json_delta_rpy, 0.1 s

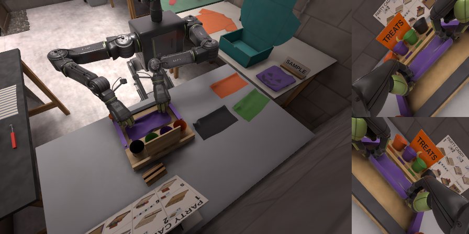R 404 -388 46, 14 -1 -99, 96 26 13, 0, tips 17 43 122, 24 57 125, 6 55 124, -10 43 56, -22 41 51. L 407 -207 45, 13 0 -99, -95 29 -12, 0, tips 17 -43 122, 23 -58 124, 6 -56 124, -10 -43 56, -22 -42 51. Base. Camera 874 -416 725, -47 30 -83, 53 85 1

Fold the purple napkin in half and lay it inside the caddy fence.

{"right": {"position": {"x": -4.4, "y": 0.0, "z": -1.7}}, "left": {"position": {"x": -4.2, "y": 0.9, "z": -2.0}}}
